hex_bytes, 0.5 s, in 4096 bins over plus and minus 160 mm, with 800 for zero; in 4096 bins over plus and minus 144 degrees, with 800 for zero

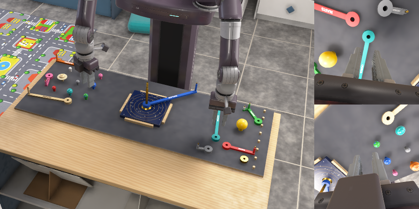R -231 1032 1276, 1 100 1, -75 0 66, 25. L 285 1070 1114, 0 100 -1, -98 0 19, 26. Base. Camera 1156, 3 67 75, 100 -5 0

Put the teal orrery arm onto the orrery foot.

B15B5B9B28017FEAB8BC87FF8047FD800800800B94800800800
